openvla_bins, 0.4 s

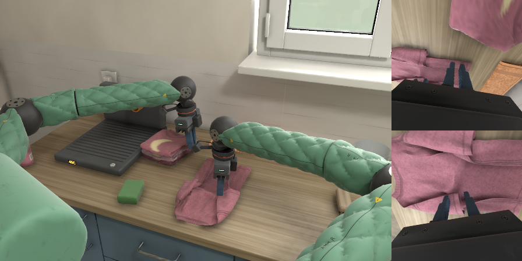R 79 183 1158, -3 87 48, 11 -48 87, 34. L -12 51 1282, 14 90 41, 41 -43 80, 11. Camera 744, -2 -88 -47

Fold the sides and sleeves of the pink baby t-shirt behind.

129 138 134 128 128 128 79 135 124 136 128 129 128 33
